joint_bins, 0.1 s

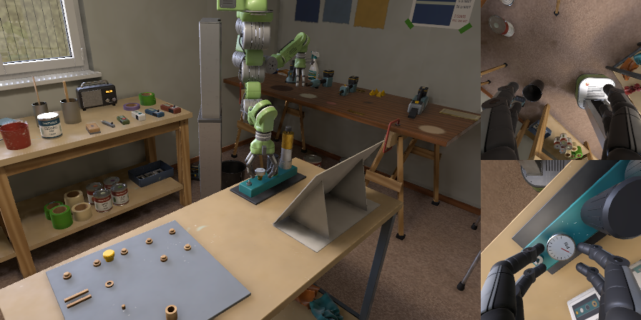R joints 86 -18 27 103 120 147 31, 100 -505 93, 0 0 -100, 100 5 0, 50, tips 19 -33 147, 18 33 147, -18 33 147, -18 -33 146. L joints 38 -10 74 54 105 165 157, 415 456 233, 0 0 -100, 0 -100 0, 126, tips 18 74 147, 18 -74 147, -18 -74 147, -18 74 147. Torso joints 814. Base. Camera -43 -1734 751, 4 90 -44, 100 -4 2

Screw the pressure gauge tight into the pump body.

128 128 128 128 129 128 125 101 128 128 128 128 128 128 128 128 128 128 128 128 128 128 128 128 128 128 128 255 128 128 128 128 128 128 128 128 128 128 128 128 128 128 128 128
